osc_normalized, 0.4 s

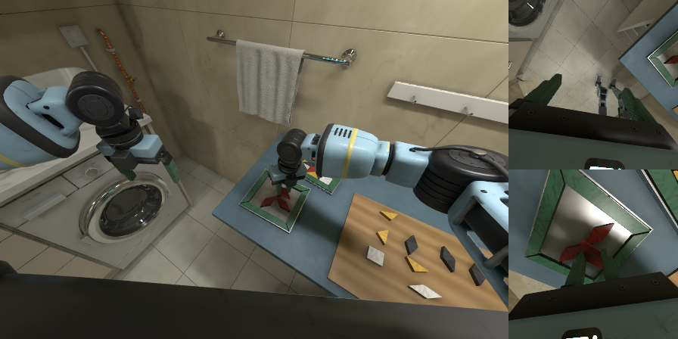R 529 -77 845, 0 0 -100, 30 -95 0, 29. L 432 286 1011, 0 0 -100, 0 -100 0, 110. Base. Camera 171 5 1354, 66 4 -75, 7 -100 0

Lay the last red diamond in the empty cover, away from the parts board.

[0.197, 0.255, -0.089, 0.000, 0.002, -0.010, 0.59, 0.000, 0.000, 0.000, 0.000, 0.000, 0.000, -1.00, 0.000, 0.000, 0.000]
